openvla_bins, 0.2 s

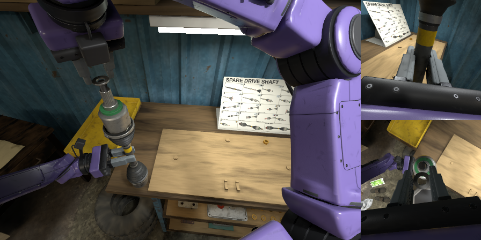R -158 -91 307, -28 33 90, 83 -40 40, 31. L -169 118 553, 97 -18 18, 25 70 -67, 25. Base. Head -23 45. Camera 715, 0 -71 -71

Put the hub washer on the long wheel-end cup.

128 127 130 128 128 128 56 128 128 128 128 128 128 39 128 128 128 128 128
